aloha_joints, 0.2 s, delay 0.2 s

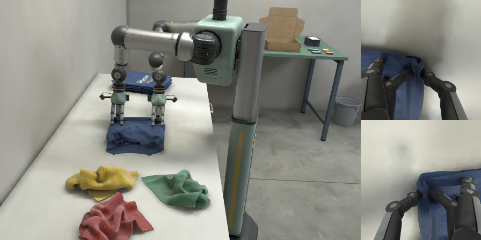R joints 86 13 -116 118 -58 -15 84, 326 13 821, -5 17 -98, -28 94 17, 3, tips 0 -4 143, 23 89 140, 0 17 145, -23 83 143. L joints 96 3 -128 81 -64 11 -84, 523 74 821, -4 17 -98, 30 -94 -18, 4, tips 0 5 144, 23 -78 145, 0 -16 146, -23 -78 145. Torso joints 756. Base. Camera -221 1694 1625, 22 -88 -41, -96 -27 5
[1.667, 0.052, -2.230, 1.421, -1.115, 0.194, -1.468, 0.03, 0.000, 0.005, 0.144, 0.023, -0.078, 0.145, 0.000, -0.016, 0.146, -0.023, -0.078, 0.145, 1.505, 0.233, -2.017, 2.065, -1.008, -0.257, 1.460, 0.03, 0.000, -0.004, 0.143, 0.023, 0.089, 0.140, 0.000, 0.017, 0.145, -0.023, 0.083, 0.143, 0.756, 0.000, 0.000, 0.000]

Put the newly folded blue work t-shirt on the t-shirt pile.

[1.683, 0.074, -2.220, 1.453, -1.115, 0.192, -1.465, 0.00, 0.000, -0.019, 0.129, 0.023, -0.078, 0.145, 0.000, 0.023, 0.122, -0.023, -0.078, 0.145, 1.517, 0.224, -2.006, 2.075, -1.027, -0.247, 1.484, 0.00, 0.000, 0.018, 0.129, 0.023, 0.089, 0.140, 0.000, -0.019, 0.125, -0.023, 0.077, 0.145, 0.756, 0.000, 0.000, 0.000]
